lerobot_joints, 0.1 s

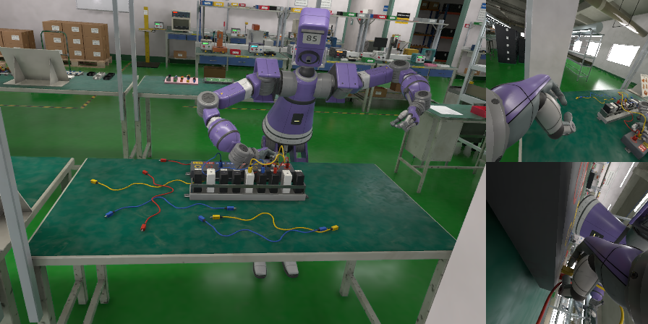R joints 89 64 -92 95 -28 78 -8, 357 -144 56, 14 92 -38, -98 17 5, 10, tips 17 29 107, 18 64 108, 6 44 72, -10 40 66. L joints 68 111 -53 117 -7 36 148, 408 305 264, 4 -77 -64, -98 10 -18, 8, tips 18 -30 107, 18 -64 108, 6 -43 74, -10 -40 66. Torso joints 412. Base. Camera 1753 -503 692, -91 13 -40, 11 99 7
{"right_j1.pos": 88.6, "right_j2.pos": 63.7, "right_j3.pos": -92.0, "right_j4.pos": 95.2, "right_j5.pos": -28.4, "right_j6.pos": 78.3, "right_j7.pos": -8.4, "right_grip.pos": 11, "right_thumb_x.pos": 17.2, "right_thumb_y.pos": 29.2, "right_thumb_z.pos": 106.6, "right_index_x.pos": 17.5, "right_index_y.pos": 64.4, "right_index_z.pos": 107.8, "right_middle_x.pos": 6.3, "right_middle_y.pos": 44.3, "right_middle_z.pos": 72.4, "right_ring_x.pos": -9.8, "right_ring_y.pos": 40.4, "right_ring_z.pos": 65.8, "left_j1.pos": 67.6, "left_j2.pos": 111.5, "left_j3.pos": -53.0, "left_j4.pos": 116.5, "left_j5.pos": -6.8, "left_j6.pos": 36.4, "left_j7.pos": 148.1, "left_grip.pos": 9, "left_thumb_x.pos": 17.7, "left_thumb_y.pos": -30.3, "left_thumb_z.pos": 106.6, "left_index_x.pos": 17.8, "left_index_y.pos": -63.8, "left_index_z.pos": 107.7, "left_middle_x.pos": 6.0, "left_middle_y.pos": -43.5, "left_middle_z.pos": 74.4, "left_ring_x.pos": -10.0, "left_ring_y.pos": -40.2, "left_ring_z.pos": 65.9, "t1.pos": 412.2, "forward.pos": 0.0, "left.pos": 0.0, "turn_left.pos": 0.0}

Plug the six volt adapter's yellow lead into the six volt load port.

{"right_j1.pos": 89.4, "right_j2.pos": 65.6, "right_j3.pos": -91.5, "right_j4.pos": 96.3, "right_j5.pos": -28.2, "right_j6.pos": 79.6, "right_j7.pos": -7.6, "right_grip.pos": 10, "right_thumb_x.pos": 17.2, "right_thumb_y.pos": 29.8, "right_thumb_z.pos": 106.1, "right_index_x.pos": 17.1, "right_index_y.pos": 64.5, "right_index_z.pos": 107.7, "right_middle_x.pos": 6.2, "right_middle_y.pos": 44.5, "right_middle_z.pos": 73.6, "right_ring_x.pos": -9.8, "right_ring_y.pos": 40.2, "right_ring_z.pos": 65.5, "left_j1.pos": 67.7, "left_j2.pos": 111.5, "left_j3.pos": -53.0, "left_j4.pos": 116.6, "left_j5.pos": -6.8, "left_j6.pos": 36.3, "left_j7.pos": 148.1, "left_grip.pos": 9, "left_thumb_x.pos": 18.0, "left_thumb_y.pos": -29.4, "left_thumb_z.pos": 106.3, "left_index_x.pos": 17.6, "left_index_y.pos": -64.4, "left_index_z.pos": 107.6, "left_middle_x.pos": 6.0, "left_middle_y.pos": -43.5, "left_middle_z.pos": 75.2, "left_ring_x.pos": -10.0, "left_ring_y.pos": -39.9, "left_ring_z.pos": 66.4, "t1.pos": 412.2, "forward.pos": 0.2, "left.pos": -0.2, "turn_left.pos": 0.0}
